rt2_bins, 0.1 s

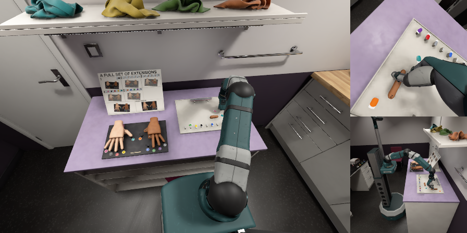R 658 -285 22, 58 -14 -80, -78 18 -60, 0, tips 56 41 118, 21 47 121, 6 40 64. Base. Head -9 52. Camera 15 161 781, 61 -9 -78, -15 -99 0

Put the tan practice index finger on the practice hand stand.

0 128 128 128 128 128 128 255 128 128 128 128 128 128 128 128 128 128 128 128 128 128
